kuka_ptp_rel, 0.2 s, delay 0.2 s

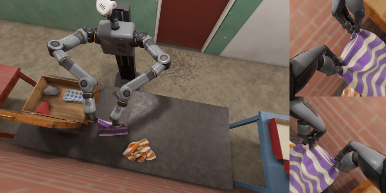R joints 101 53 -93 95 47 -48 71, 739 -34 1134, 43 -2 -90, 87 28 41, 0, tips 18 41 123, 24 55 126, 6 53 125, -13 48 121. L joints 86 60 -81 96 45 -40 56, 750 100 1094, 43 -2 -90, -84 37 -40, 0, tips 15 -39 124, 24 -52 125, 6 -55 126, -13 -47 121. Torso joints 618. Base. Camera 930 286 1999, -39 -1 -92, -9 100 3

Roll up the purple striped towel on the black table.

R: PTP_REL {A1 -0.44, A2 1.66, A3 -0.99, A4 4.24, A5 -0.60, A6 -0.60, A7 2.74}
L: PTP_REL {A1 -2.12, A2 1.94, A3 -0.01, A4 4.18, A5 -2.19, A6 -1.05, A7 2.63}
SET_torso({t1 -0.9})
